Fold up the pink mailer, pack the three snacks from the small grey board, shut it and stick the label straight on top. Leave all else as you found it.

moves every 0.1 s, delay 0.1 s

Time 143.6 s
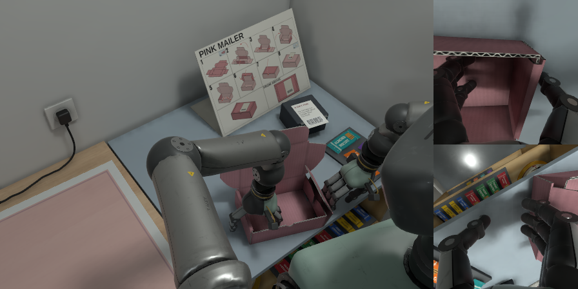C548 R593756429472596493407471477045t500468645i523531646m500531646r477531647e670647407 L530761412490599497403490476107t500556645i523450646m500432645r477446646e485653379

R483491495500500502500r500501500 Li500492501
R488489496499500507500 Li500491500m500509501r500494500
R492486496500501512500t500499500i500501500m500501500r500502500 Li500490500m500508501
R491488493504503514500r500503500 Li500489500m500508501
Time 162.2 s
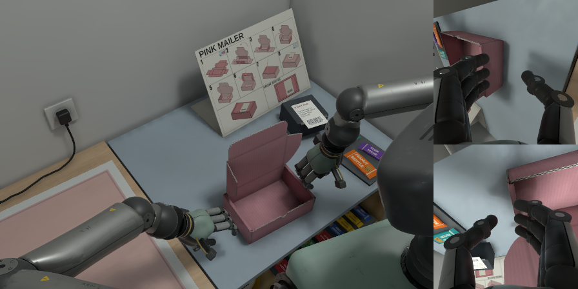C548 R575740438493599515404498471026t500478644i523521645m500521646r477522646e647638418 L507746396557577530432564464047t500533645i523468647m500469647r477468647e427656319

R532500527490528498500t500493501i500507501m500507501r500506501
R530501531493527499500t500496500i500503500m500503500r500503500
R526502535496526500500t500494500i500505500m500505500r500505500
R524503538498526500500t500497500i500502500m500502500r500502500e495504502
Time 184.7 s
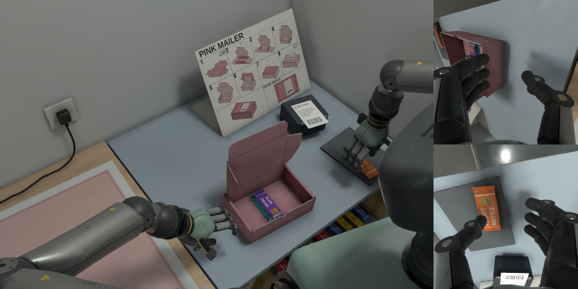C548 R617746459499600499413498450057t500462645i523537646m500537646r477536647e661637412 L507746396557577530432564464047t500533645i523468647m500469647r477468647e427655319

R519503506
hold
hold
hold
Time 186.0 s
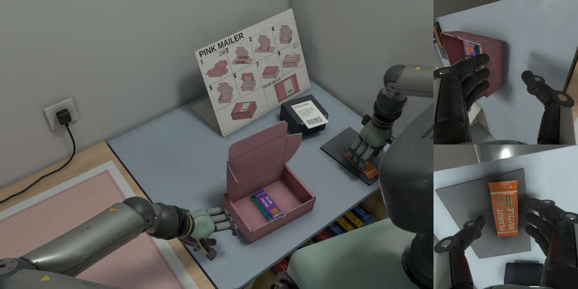C548 R621755467498600499414498449058t500462645i523537647m500537646r477537647e657644414 L507746396557577530432564464047t500533645i523468647m500469647r477468647e427655319

R500514500t500502500i500498500m500499500r500498500
R502508497500504500500t500501500i500499500r500499500
R502502496500509500500t500505500i500498500m500498500r500498500
R504500495500514500500t500508499i500496500m500496500r500496500
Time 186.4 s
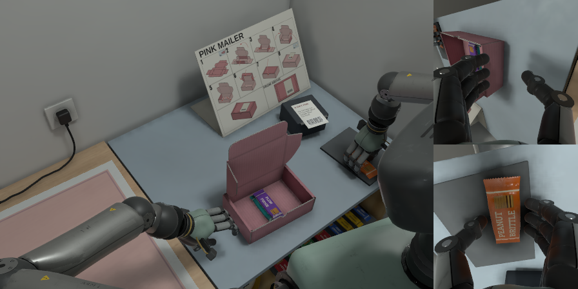C548 R620761468498600499413498451056t500463645i523536647m500536646r477536647e655647415 L507746396557577530432564464047t500533645i523468647m500469647r477468647e427655319

R506500494500518500500t500509498i500495499m500495499r500495499
R508500492500524501500t500509498i500495499m500495499r500495499e509501497
R509500491500529501500t500507499i500495500m500495500r500494499e511502495
R510499490500531500500t500505500
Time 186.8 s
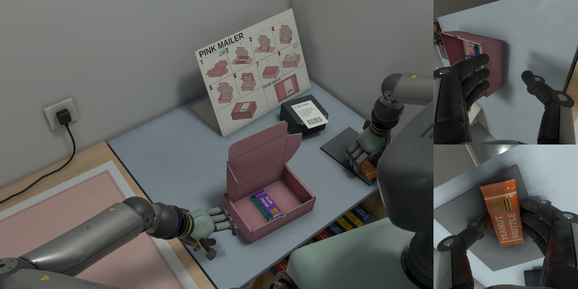C548 R622761466498600500403498477044t500470644i523531646m500532646r477533646e658648413 L507746396557577530432564464047t500533645i523468647m500469647r477468647e427655319

R510499490500533500500t500502500
R509500491500532500500t500501500m500498500r500496500
R509500491500531500500t500500501i500501500m500499500
R509500491500530501500r500497500
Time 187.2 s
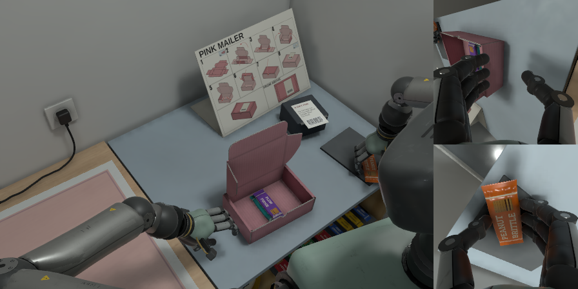C548 R626761462498600501403498524042t500470644i523528646m500530646r477532646e665650410 L507746396557577530432564464047t500533645i523468647m500469647r477468647e427655319

R509500492500527501500t500500501
R507500493500520500500i500501500m500501500r500498500
R504499495500513500500m500501500
R502500497501507501500m500499500r500501500
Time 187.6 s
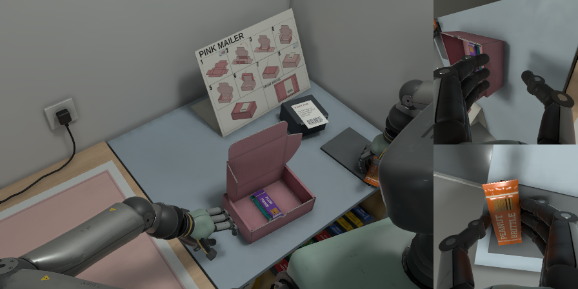C548 R630761459498600502420497560044t500469645i523529646m500530646r477531647e670652407 L507746396557577530432564464047t500533645i523468647m500469647r477468647e427655319

R502502498502502503500m500499500
R502502498502500503500t500499500m500501500r500501500
R501502498502500503500t500500499m500499500
R501503498503500503500t500499500m500501500
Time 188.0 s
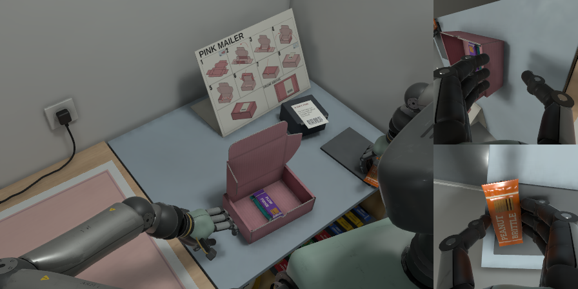C548 R630762459495600504424494565044t500469645i523530646m500531646r477533647e673652404 L507746396557577530432564464047t500533645i523468647m500469647r477468647e427655319

R501504498503499503500t500502500i500499500
Rt500505500i500496500
hold
Rt500501499i500499500m500499500r500498499
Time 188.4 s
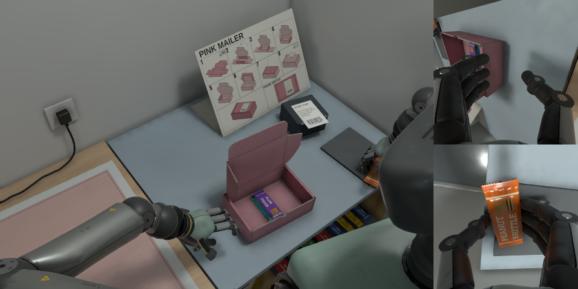C548 R631762459491599508424488564045t500470645i523530646m500532646r477533647e676652402 L507746396557577530432564464047t500533645i523468647m500469647r477468647e427655319

R501502498t500504499i500498500m500497500r500496500
Rt500508498i500496500m500495500r500494499
hold
Rt500509498i500495499m500495499
Rm500494499r500494499
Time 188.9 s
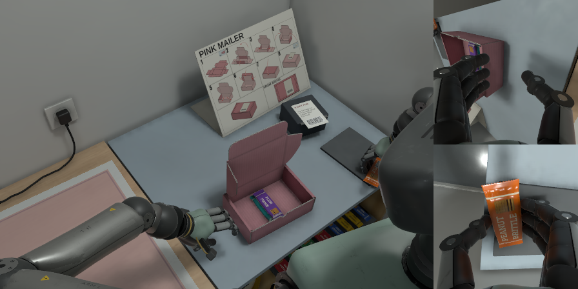C548 R630762459491599508424488564043t500471645i523530646m500531646r477532646e676652402 L507746396557577530432564464047t500533645i523468647m500469647r477468647e427655319

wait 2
R501500498
R501497498t500507499i500495500m500495500
R500492499r500495500
R498485502i500496500m500497500e498492502
R493474509t500507498m500497499e493488507
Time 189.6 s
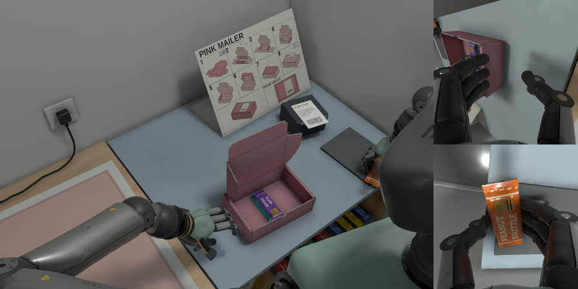C548 R631761458491599507424489564042t500470645i523529646m500531647r477532647e676652402 L507746396557577530432564464047t500533645i523468647m500469647r477468647e427655319

R487466514500499500500r500496499
R479466511500495500500
R473471502500489500500
R464480490500482499500
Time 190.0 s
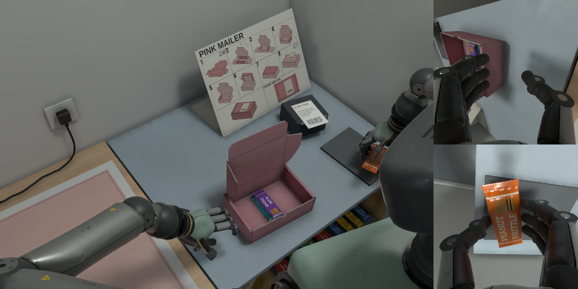C548 R625749463491599507422488561042t500471645i523529647m500531647r477532647e674647404 L507746396557577530432564464047t500533645i523468647m500469647r477468647e427655319

R456486481500477499500
R451489476500475500500e479493513 Le500500501
R451490475500474500500e476491514
R451491474500474500500
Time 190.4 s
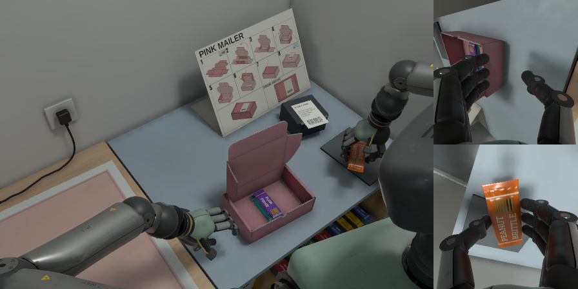C548 R607742457489599504407489534042t500471645i523529647m500531646r477532647e667644409 L507746396557577530432564464047t500533645i523468647m500469647r477468647e427655319

R450493474500475500500
R451495474500477500500
R450497473499479500500
R450500473499481500500
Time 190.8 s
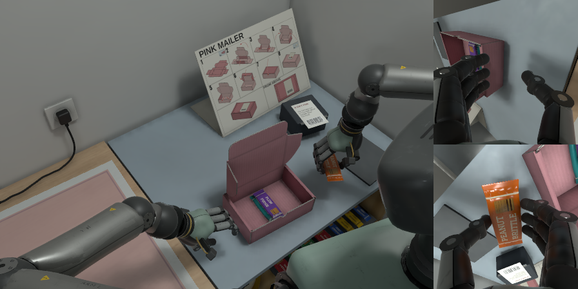C548 R585739446489599500401489497042t500471645i523529647m500531646r477532647e655642415 L507746396557577530432564464047t500533645i523468647m500469647r477468647e427655319

R450502473500482500500e458499513
R451502473500484500500e455498510
R451501474500484501500
R451502473500483501500
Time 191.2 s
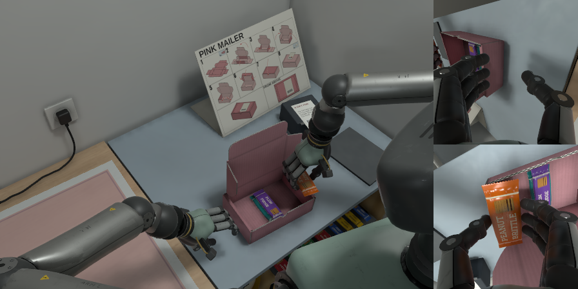C548 R563740435490599496405489470042t500471645i523529647m500531646r477532647e637641420 L507746396557577530432564464047t500533645i523468647m500469647r477468647e427655319

R454502475500484500500
R472501484500491500500
R491500494
R502499499500500501500
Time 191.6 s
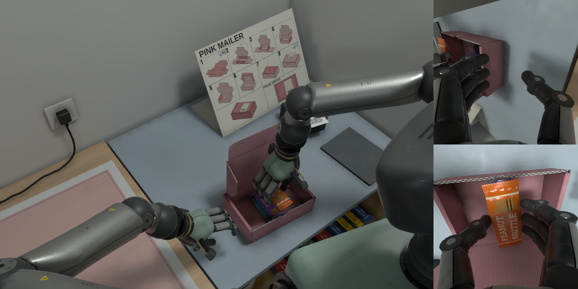C548 R544741425491599494414489451042t500471645i523529647m500531646r477532647e620643422 L507746396557577530432564464047t500533645i523468647m500469647r477468647e427655319

R503499500
R502501501
R499513506
R498525510501500500500
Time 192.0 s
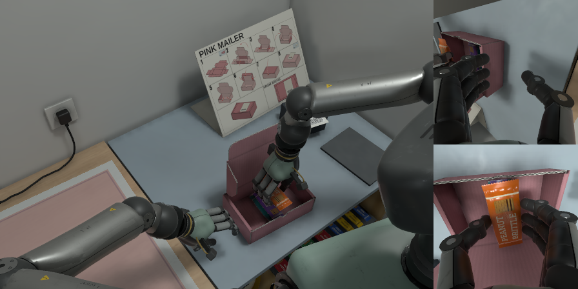C548 R544741426490599494414488451042t500471645i523529647m500531646r477532647e620643422 L507746396557577530432564464047t500533645i523468647m500469647r477468647e427655319

R499528508
R500524503e492511499
R502518500
R501511499t500505499i500497499m500498500r500497500
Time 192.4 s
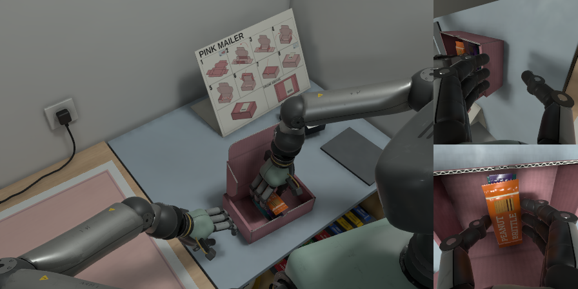C548 R543753429490599494414489450042t500471645i523529647m500531646r477532647e617649422 L507746396557577530432564464047t500533645i523468647m500469647r477468647e427655319

R501506499t500502500i500499500m500499500r500499500
R501501499t500499500i500501500m500501500r500501500
hold
Rt500499500i500501500m500501500r500501500
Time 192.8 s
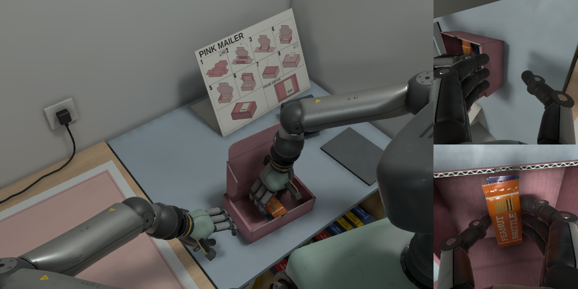C548 R543756429490599495414489450044t500470645i523530647m500531647r477533647e616651421 L507746396557577530432564464047t500533645i523468647m500469647r477468647e427655319

Rt500499500i500501500m500501500r500501500
Rt500495500i500504500m500504500r500504500
Rt500492500i500507500m500507500r500507500
Rm500505500r500505500
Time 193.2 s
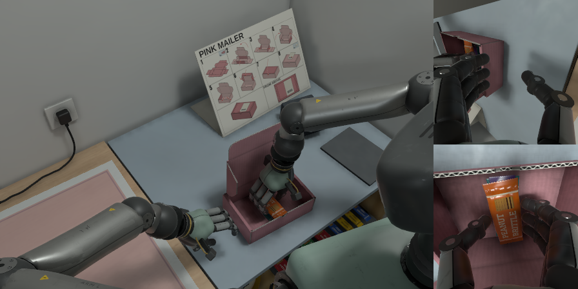C548 R544756429490599495414489450047t500468645i523531647m500533647r477534647e616651421 L507746396557577530432564464047t500533645i523468647m500469647r477468647e427655319

Rm500502500r500502500
Rr500499500
hold
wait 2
R501498499
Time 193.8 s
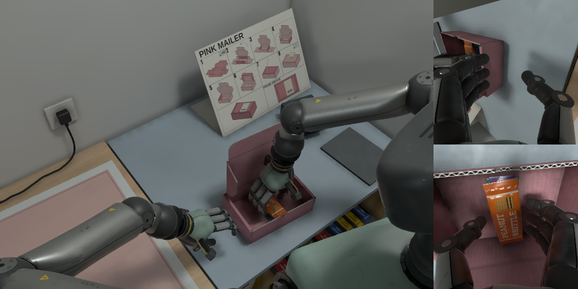C548 R544756429490599495414489450058t500462645i523537647m500537647r477538647e616651421 L507746396557577530432564464047t500533645i523468647m500469647r477468647e427655319

R501492499
R501483499500500499500
R501468496502500496500
R501459494505500493500
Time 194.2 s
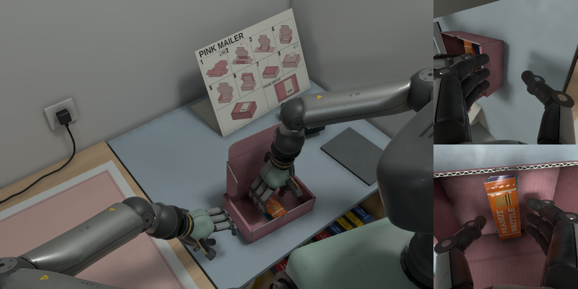C548 R544751428491600495414490451058t500461645i523537647m500537647r477538647e617649422 L507746396557577530432564464047t500533645i523468647m500469647r477468647e427655319

R501471495504500494500
R501490498
hold
hold
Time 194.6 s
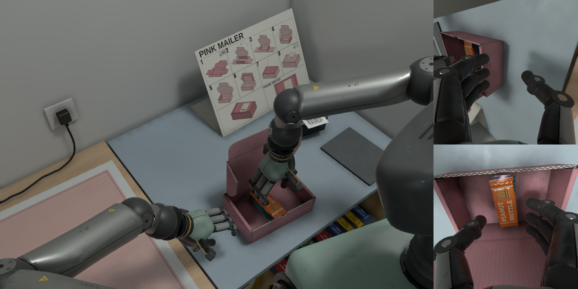C548 R544741427498600499413498450058t500461645i523537647m500537647r477538647e614642422 L507746396557577530432564464047t500533645i523468647m500469647r477468647e427655319

hold
hold
hold
R502499499
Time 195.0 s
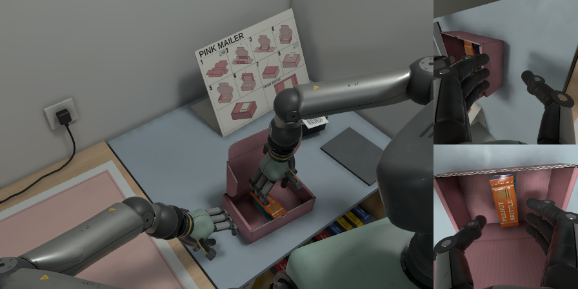C548 R544741427498600499413498450058t500461645i523537647m500537647r477538647e613642422 L507746396557577530432564464047t500533645i523468647m500469647r477468647e427655319

hold
hold
hold
R518484508499494501500t500501500e518483501 L518505508503499495500
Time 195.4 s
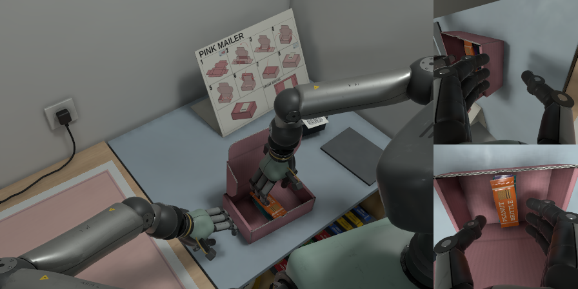C548 R544741427498600499413498450058t500461645i523537647m500537647r477538647e614642422 L507746396557577530432564464047t500533645i523468647m500469647r477468647e427655319

R535468517498487502500t500505500i500497500m500497500r500497500e534465499 L533511516505497491500
R543462521497485503500t500501500i500499500m500499500r500498500e543467497 L529513514504498493500
R543462521497485503500t500504500i500495500m500496500r500495500e541474494 L515512507
R541462521497485502500t500505500i500495500m500495500r500495500 L506513503
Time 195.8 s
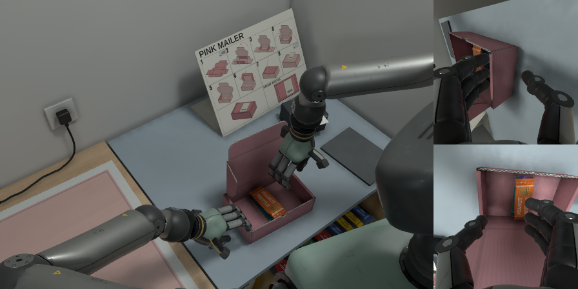C548 R558729434495600496424493436055t500464645i523536647m500536647r477536647e626631421 L517750401563570535439572466047t500533645i523468647m500469647r477468647e430661324

R537465519498486502500i500495500m500495500r500495500 L503513500
R523478512499491501500t500506499r500497499 L501512500
R508493503499497500500t500512498i500494499m500494499r500494499 L500514499r500501500
Rt500502500i500499500m500499500r500499500 L501514499i500503500
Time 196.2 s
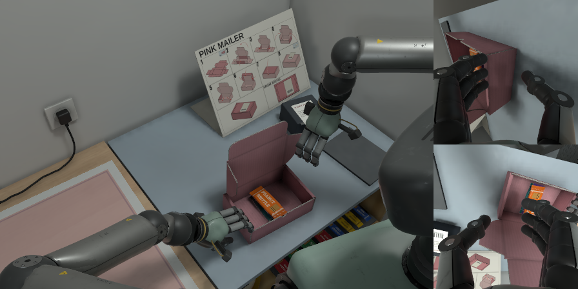C548 R570717441493599492436489424044t500469645i523531647m500531647r477531646e640623417 L518754402564568536440573467051t500533645i523465647m500465647r477465647e431664326

Rt500498500 Li500505500r500504500
Li500507500m500507500r500506500
Li500509500m500508500r500508499
Li500510500m500509500r500509499
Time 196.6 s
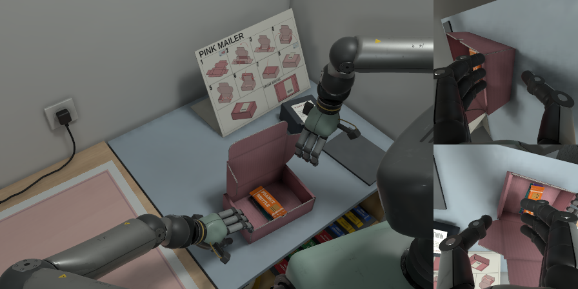C548 R570717441493599492436489424042t500470644i523529647m500530647r477530647e640623417 L517755401565566537442575468053t500533645i523462647m500463647r477463647e431666325

Li500511500m500510500r500510499
R502500501 Li500512500m500511500
R502500502 Lr500510500
L502511499497499504500i500513499m500511499r500511499
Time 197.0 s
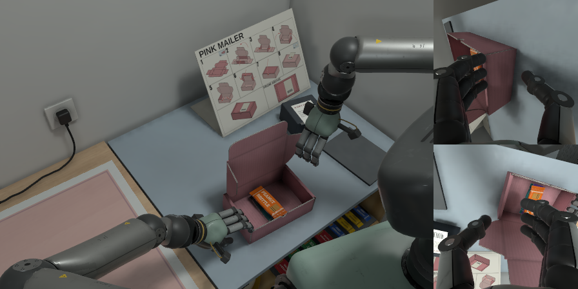C548 R570717441493599492436489424043t500469644i523530647m500530647r477530647e640623417 L518754402565566537442575469051t500533645i523464647m500464647r477465646e431666325

Li500513499m500512499
Li500513499r500511499
L501512499i500513499m500512499
R499498504502495501500 L501514499i500513499r500511499
R495494511505485502500 L501517499i500514499m500512499
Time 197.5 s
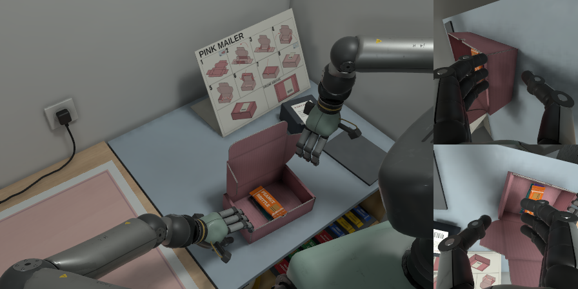C548 R570717441493599492436490424043t500469644i523530647m500530647r477530647e640623417 L518754402566566537442575469049t500533645i523466647m500466646r477467647e431666325

R492492516506478503500 L500519499r500511499
R491491519507476504500 Lm500513499
R492492520507477505500 Li500515499r500512499
R493492520507477505500e498491498 Li500516499m500514499
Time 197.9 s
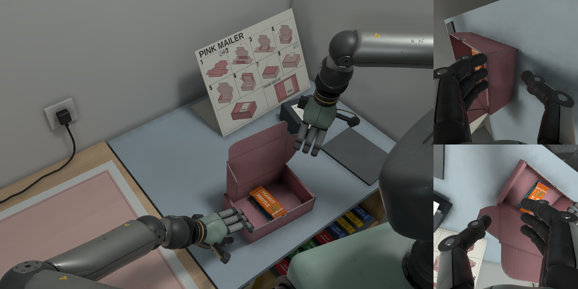C548 R566714448489599499464495407043t500469644i523530647m500530647r477530647e638621417 L518754402566565537443576470050t500533645i523465647m500466647r477466647e431666325

R493495520507478504500 Li500517498
R492498519507480504500 Lm500515499r500513499
R493508515505486503500 Li500518498
R495519508502495502500 Lm500516498r500514498
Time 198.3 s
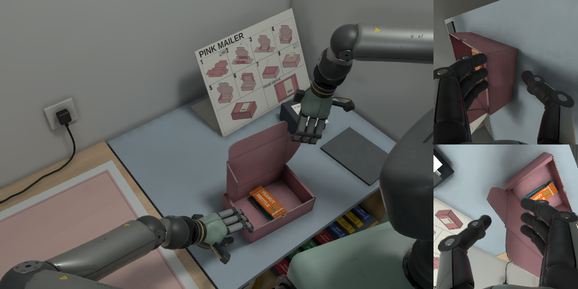C548 R563712456483598505495504400043t500469644i523530647m500530647r477530647e637619417 L518754402567565537443576470050t500533645i523465647m500466647r477466647e431666325

R496526503500503502500 Li500518497m500516498
R496528499499508501500 Li500519497m500516498r500514498
R497522497497517501500 Lm500517498r500514498
R496510496495527502500 Li500519497r500514498
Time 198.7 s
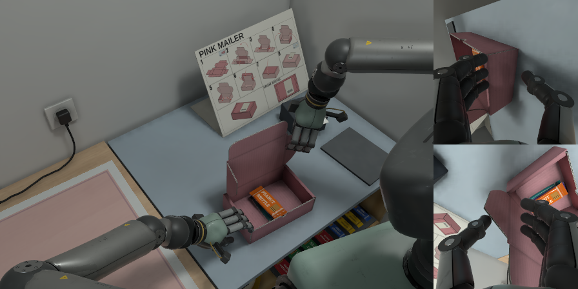C548 R561723457482598505489503401043t500469644i523530647m500530647r477530647e635625419 L518754402567565537443576470049t500533645i523466647m500466647r477467647e431666325

R498503494493533502500
R502500491493534502500 Li500520497m500517498r500514498
R503500488495532503500e510504499
R501501485496530503500t500500501 Lr500514498
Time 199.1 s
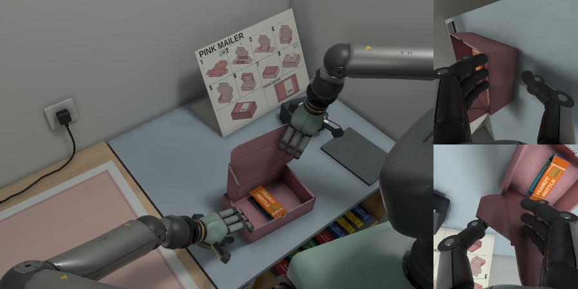C548 R560724453481598505443494418044t500468645i523530647m500530647r477531647e637630419 L518754402567564537443576470049t500533645i523466647m500467647r477467647e431666325

R496504481499522504500 L500519498
R492509477503511505500 Li500520497m500517498
R486511478506501505500
R480512482507493503500t500503499
